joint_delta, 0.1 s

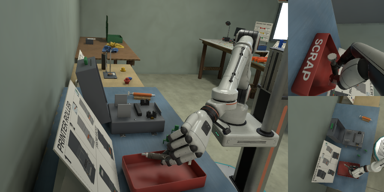R joints -55 25 94 -83 23 20, 586 558 61, 75 -16 -65, 21 98 0, 1, tips 22 51 176, 23 83 178, 9 64 89, -14 61 79, -31 60 72. Torso joints 398. Camera 756 1184 527, -12 -92 -37, -99 10 7

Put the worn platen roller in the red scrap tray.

R503514517428482583499t503524492i504475490m500500500r500500500l501500500
